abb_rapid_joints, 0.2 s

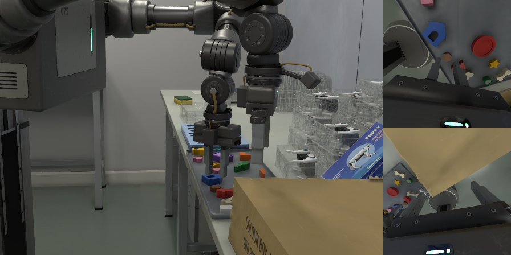R joints 110 22 -114 87 -75 19 154, 582 -207 204, 0 0 -100, 0 -100 0, 110. L joints 93 13 -112 108 -68 -4 74, 451 99 56, 1 0 -100, 94 -34 1, 31. Torso joints 687. Camera 656 -1138 452, -21 95 -22, 98 22 2
T_ROB_R: MoveAbsJ [109.6,21.8,-113.6,86.5,-75.0,19.1,153.5], vmax, fine, tool0;
T_ROB_R: g_MoveTo 110.0;
T_ROB_L: MoveAbsJ [92.8,12.8,-112.3,108.3,-68.4,-4.4,74.5], vmax, fine, tool0;
T_ROB_L: g_MoveTo 30.6;
Set_torso [687.0];

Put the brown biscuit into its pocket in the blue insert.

T_ROB_R: MoveAbsJ [109.6,21.7,-113.7,86.5,-75.0,19.1,153.5], vmax, fine, tool0;
T_ROB_L: MoveAbsJ [91.9,12.8,-112.6,107.8,-68.1,-5.1,74.8], vmax, fine, tool0;
